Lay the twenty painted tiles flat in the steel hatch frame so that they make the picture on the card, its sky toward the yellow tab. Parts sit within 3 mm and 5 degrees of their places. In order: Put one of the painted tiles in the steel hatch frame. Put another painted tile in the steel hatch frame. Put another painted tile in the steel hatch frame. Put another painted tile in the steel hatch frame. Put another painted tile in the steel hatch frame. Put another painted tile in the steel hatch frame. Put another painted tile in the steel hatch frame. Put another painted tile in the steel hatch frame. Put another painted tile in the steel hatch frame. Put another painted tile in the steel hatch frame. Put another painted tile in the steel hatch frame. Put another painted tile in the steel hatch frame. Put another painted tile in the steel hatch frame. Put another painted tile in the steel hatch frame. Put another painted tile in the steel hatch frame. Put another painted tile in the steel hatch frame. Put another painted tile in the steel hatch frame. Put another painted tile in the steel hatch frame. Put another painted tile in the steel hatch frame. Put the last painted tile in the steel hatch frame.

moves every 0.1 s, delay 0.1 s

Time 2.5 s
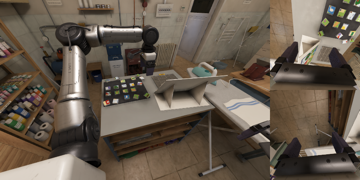C543 R574566254500600500476500597094e561530174 L513568364500600500476500597094e432525352 E575543

hold
R500499500 L500499500
R500495500e500495500 L500495500e500495500
R500490500e500490500 L500490500e500490500
R500485500e500485500 L500485500e500485500
R500482500e500482500 L500482500e500482500
R500477500e500478500 L500477500e500478499
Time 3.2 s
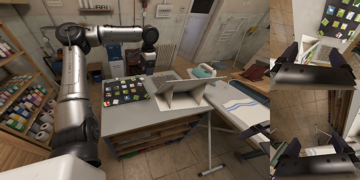C542 R582563258500600500475500597094e570526178 L520565367500600500475500597094e440521355 E575543

R500472500e499476501 L500472500e500476499
R500474500e499477500 L500475500e500477499
R500478500e500478500 L500478500e500479500
R500480500e500479500 L500480500e500479500
R500479500e500479500 L500478500e500478500
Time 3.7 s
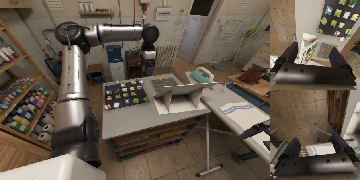C542 R577563260500600500475500597094e565528180 L516566368500600500475500597094e435523356 E575543

R500480500e500479500 L500480500e500479500
R500479500e500479500 L500479500e500479500
R500479500e500479500 L500480500e500479500
R500479500e500479500 L500479500e500479500
R500480500e500479500 L500480500e500480501
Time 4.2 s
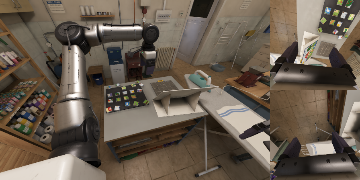C542 R580566265500600500474500597094e568530185 L517568373500600500473500596094e436525359 E575543

R500479500e500479500 L500479500e500479500
R500478500e500479500 L500479500e500478500
R500478500e500478500 L500478500e500478500
R500478500e500478500 L500477500e500478500
R500479500e500478500 L500478500e500478500
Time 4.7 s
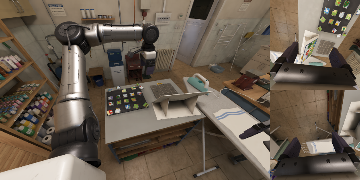C543 R580560261500600500474500596094e569524181 L517562369500600500473500596094e437519355 E575543

R500479500e500479500 L500479500e500479500
R500479500e500479500 L500479500e500479500
R500479500e500479500 L500479500e500479500
R500479500e500479500 L500479500e500479500
R500479500e500479500 L500479500e500479500
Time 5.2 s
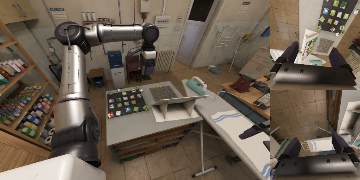C543 R582564262500600500476500597094e569529183 L521566371500600500475500597094e440524359 E575543

R500479500e500479500 L500479500e500479500
R500479500e500479500 L500479500e500479500
R500480500e500479500 L500481500e500480501
R500483500e501480499 L500483500e500481501
R500487500e502484499 L500487500e500483502
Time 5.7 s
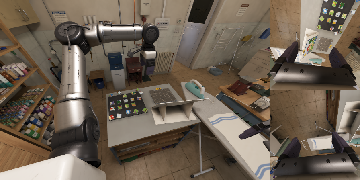C542 R580565261500600500474500597094e568529181 L517568369500600500474500597094e436525356 E575543

R500493500e501491499 L500493500e500490501
hold
hold
hold
hold
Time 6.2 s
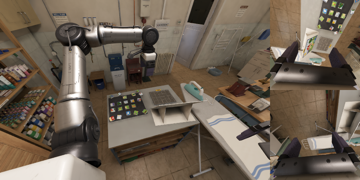C543 R578568263500600500475500597094e566532183 L517570372500600500475500597094e436527360 E575543

L500499500
hold
B500503497
B500508493
B500513488
B500518484
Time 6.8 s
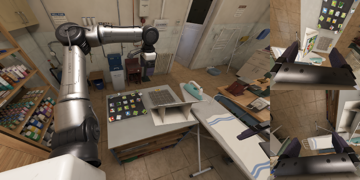C543 R578568263500600500476500597094e565532183 L518570373500600500476500597094e437527362 E575543

B500522479
B500527475
B499532471
B498536468
B497541464
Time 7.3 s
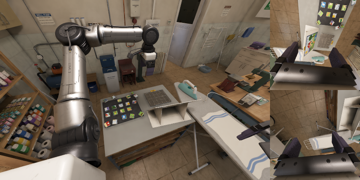C542 R579566260500600500475500597094e568530180 L518568369500600500475500597094e436525355 E575543

B496546460
B494550456
B491554454
B489557451
B487561448
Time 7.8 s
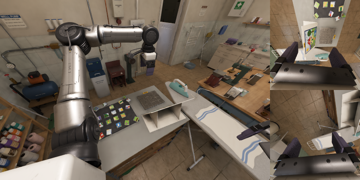C542 R578568266500600500477500597094e565532186 L518570375500600500477500597094e438527365 E575543

B484564446
B479567444
B476569442
B473571440
B469571439
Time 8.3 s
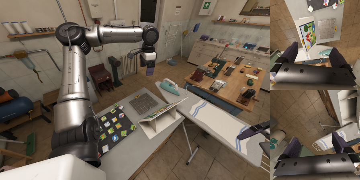C543 R576568258500600500475500597094e568532177 L514570366500600500474500597094e433527350 E575543

B465570439
B462569438
B460568438
B457566438
B454563439
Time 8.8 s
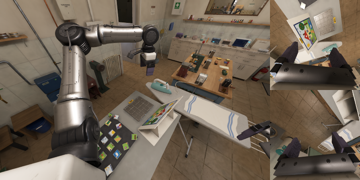C542 R575566261500600500476500597094e566531180 L515569370500600500476500597094e434526356 E575543

B451559440
B451556441
B450553442
B450548444
B450543446
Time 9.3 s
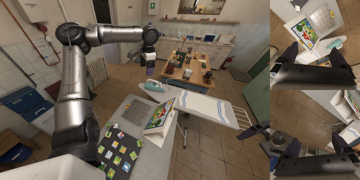C542 R578566257500600500477500597094e568530178 L519568367500600500477500597094e438525355 E575543

B452539449
B454535451
B456531454
B458527457
B461523461
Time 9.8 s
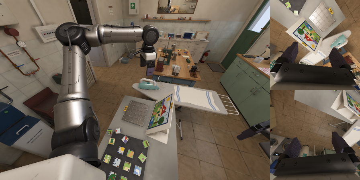C542 R581566259500600500476500597094e571530179 L520568368500600500476500597094e440525355 E575543

B465520464
B469517468
B472514472
B476511476
B481509480
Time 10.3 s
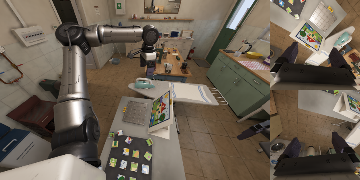C541 R578562262500600500474500597094e567526182 L516565370500600500474500597094e435521358 E575543

B485506485
B489504489
B493503493
hold
hold
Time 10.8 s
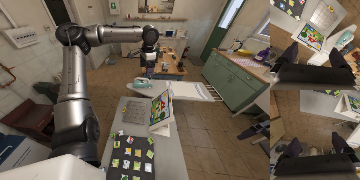C543 R579569259500600500474500596094e569533179 L516572367500600500473500596094e435529353 E575543

hold
hold
hold
hold
E500504
E500524
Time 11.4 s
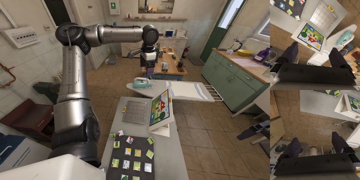C543 R579569259500600500474500596094e569533179 L516572367500600500473500596094e435529353 E575543

E500554
E500583
E500595
E500583
hold
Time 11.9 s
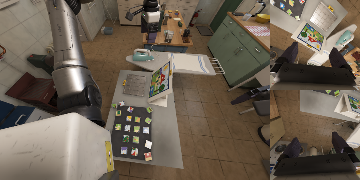C558 R581559266500600500474500596094e570523185 L517561373500600500473500596094e437518360 E575561

hold
hold
hold
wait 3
L500501500
L500506501500500501500
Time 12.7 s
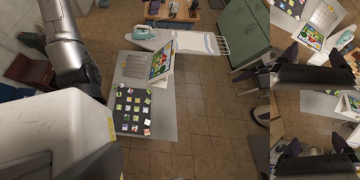C568 R583558269500600500474500597094e572522189 L520561377500600500474500596094e440517364 E575569

L500517504501499502500
L500532507503498504500e506513509
L500547509504497506500e508522514
L498562508504497507500e510529517
L495574507505498507500e510533517
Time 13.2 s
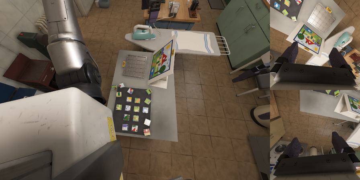C568 R583558269500600500474500597094e572522189 L521573379495600503471495596094e442522367 E575569

L491585503506499507500e509541518
L486592496506500507500e507549518
L481597488506501506500e504554516
L476598479505502504500e499556512
L471596470e493557508
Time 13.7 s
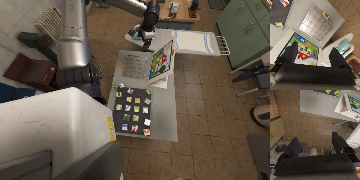C568 R583558269500600500474500597094e572522189 L514621378481597514472481594094e446551377 E575569

L467590460501503499500e489557503
L465581452499503497500
L465571445497502495500
L466559442495501494500e479546491
L468548441494500493500e476542488
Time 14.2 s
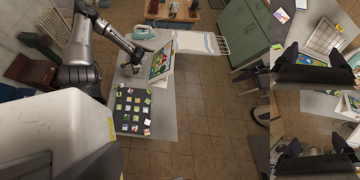C568 R583558269500600500474500597094e572522189 L498660358484598514475482595094e440573377 E575569

L470537443494499492500e475536486
L475526449494499492500e477528486
L479518456494498494500
L485511465494498495500
L490506475496499496500
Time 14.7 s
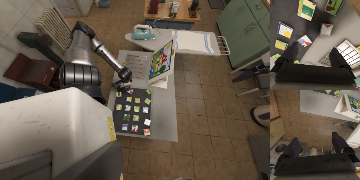C568 R583558269500600500474500597094e572522189 L483679329497600503471496596094e427593369 E575569

L494503486498499498500
hold
hold
hold
hold
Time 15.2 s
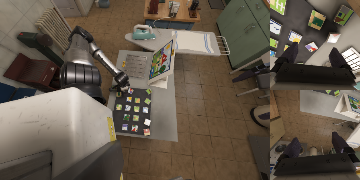C568 R583558269500600500474500597094e572522189 L481680324500600500470500596094e425594368 E575569

L497507496500500500466
L493514490
L484518478
L475515467
L468511457
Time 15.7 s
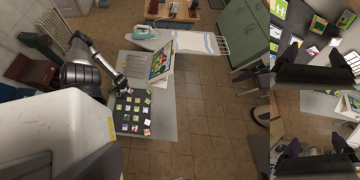C568 R583558269500600500474500597094e572522189 L477686318500600500470500596090e419602362 E575569

L464507452
L463505450
L462504450
L463505449
L464505450
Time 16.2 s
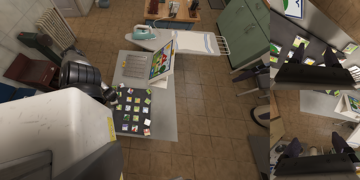C568 R583558269500600500474500597094e572522189 L458689293500600500471500596060e403612344 E575569

L469506458
L476506468499500500500
L485505481
L492504490
L498504497
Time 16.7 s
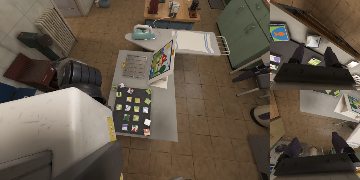C568 R583558269500600500474500597094e572522189 L446692276500600500471500596060e395615332 E575569

L500504500
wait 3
L500500500
hold
hold
L501508499
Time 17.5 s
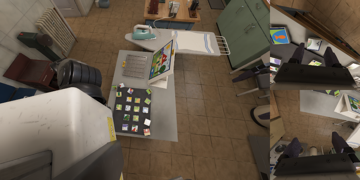C568 R583558269500600500474500597094e572522189 L446693276500600500471500596060e395615332 E575569

L503516499501499500500
L503518499
L502515499
L501511501
L500507500
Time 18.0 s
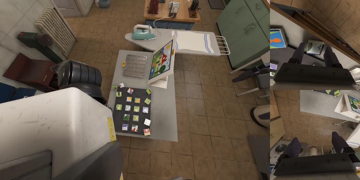C568 R583558269500600500474500597094e572522189 L447700276500600501470499595060e396619329 E575569

hold
hold
hold
L500500500500500500476
hold
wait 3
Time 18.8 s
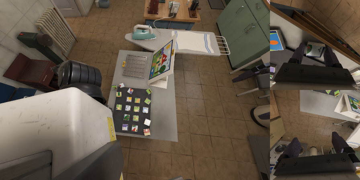C568 R583558269500600500474500597094e572522189 L447701276500600500470500595057e396619328 E575569

hold
hold
hold
L502495502500499500500
L504486505
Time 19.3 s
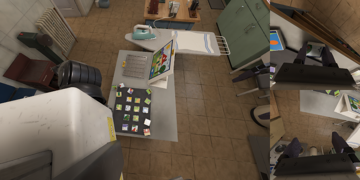C568 R583558269500600500474500597094e572522189 L447701276500600500469500595045e396619329 E575569

L510478514500496500500
L517476528500493500500e509487526
L525480542500490500500e517485535
L531486553500488500500
L532492558500487500500
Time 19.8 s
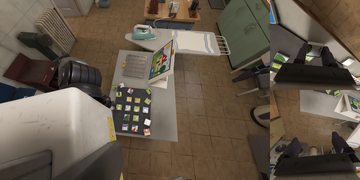C568 R583558269500600500474500597094e572522189 L456691292500600500457500590045e401612342 E575569

L531496560500487500500
L530498561501486500500
L529499562501486500500
L526499563501487500500
L524499564501487500500
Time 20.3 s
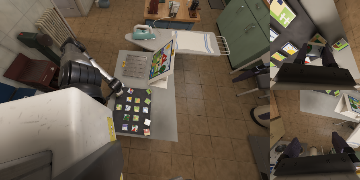C568 R583558269500600500474500597094e572522189 L470689320499600501438499579045e411602357 E575569

L523499564501487500500
L522499564500487500500
L519500565500487501500
L517500566501487501500
L515500566501487500500
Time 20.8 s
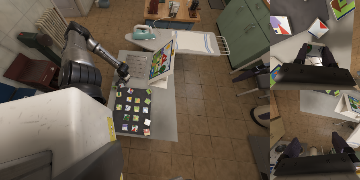C568 R583558269500600500474500597094e572522189 L482689356498600501420498560045e424587370 E575569

L514500566501487500500
L512501567501487500500
L510501567500487500500
L508502567500487501500
L506502568501487501500
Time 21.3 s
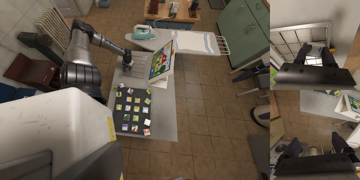C568 R583558269500600500474500597094e572522189 L487689387498600500409498542045e429588371 E575569

L505502568501486501500
L502503568501486501500
L501505561501488501500
L500507549501491500500
L500507533501494501500
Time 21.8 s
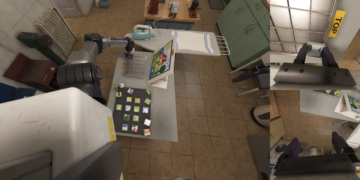C568 R583558269500600500474500597094e572522189 L489691421497600500402497520045e439604369 E575569

L499507518501496501500
L500506507
L499506501
L500504500
L500502500
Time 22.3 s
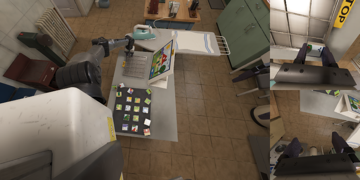C568 R583558269500600500474500597094e572522189 L489694428497600501401497515045e449610367 E575569

hold
hold
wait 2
L501504499499500500500
L502508499
L502510499
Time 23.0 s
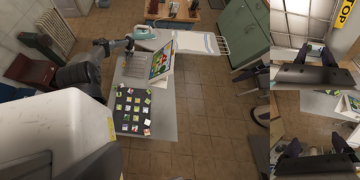C568 R583558269500600500474500597094e572522189 L489696427497600500401497515045e451612367 E575569

L501509500500500501500
L500507500
L500505500
L500503500
L500502501
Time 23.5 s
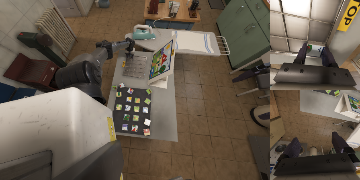C568 R583558269500600500474500597094e572522189 L490699427496600500401496515045e454614366 E575569

hold
hold
hold
L500501500500500500515
hold
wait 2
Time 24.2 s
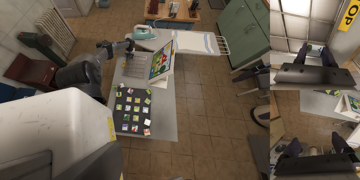C568 R583558269500600500474500597094e572522189 L490699428496600500401496515049e454614366 E575569

L500501499
hold
L499495497
L499487494
L499480485
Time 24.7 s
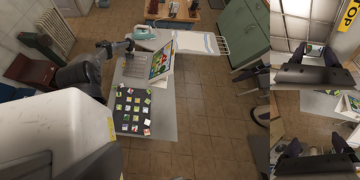C568 R583558269500600500474500597094e572522189 L489697426496600500401496515060e451613366 E575569

L499479470
L499482453
L498487440
L499492433499500499500e473461508
L499496430e482465507
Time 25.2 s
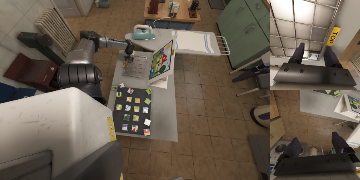C568 R583558269500600500474500597094e572522189 L489689402496600501401496516060e432596370 E575569

L498498431499500499500e488474504
L498498431e490484501
L498498431499500499500
L499499431
L499499431
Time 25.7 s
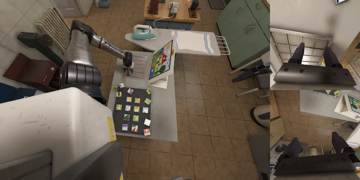C568 R583558269500600500474500597094e572522189 L488688367497600500401497516060e427590370 E575569

L499500431
L498500432499501499500
L498500432
L499500433
L499500432
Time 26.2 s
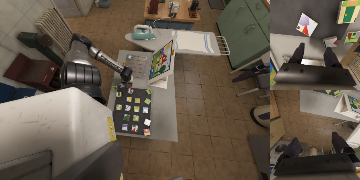C568 R583558269500600500474500597094e572522189 L487688336498600500401498517060e421601363 E575569

L499500432
L498501432500500499500
L499501433
L498501432
L499501432e503541453
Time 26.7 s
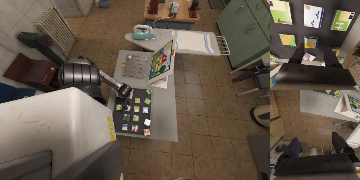C568 R583558269500600500474500597094e572522189 L487688298499600500401499517060e418629340 E575569

L498502432e505537451
L499502438e505532452
L499503448499500499500e503525458
L499503463e502516470
L499503479
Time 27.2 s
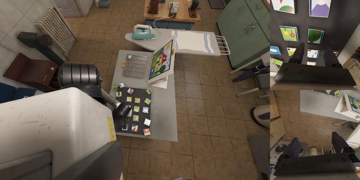C568 R583558269500600500474500597094e572522189 L486689269500600500401500517060e420644318 E575569

L500503491
L500503497
L499503500
hold
L500501501
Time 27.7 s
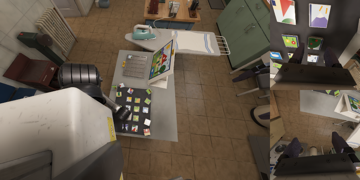C568 R583558269500600500474500597094e572522189 L486691267500600499401500517060e420645316 E575569

hold
hold
hold
L500508499500499500500
L501516498501497500500
L500519498
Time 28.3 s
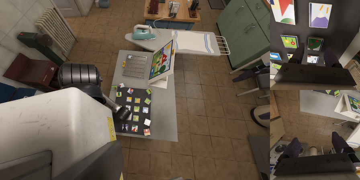C568 R583558269500600500474500597094e572522189 L486694267500600500401500515060e420645315 E575569

L500516499
L500511500500499500500
L501506500
L500503500
hold
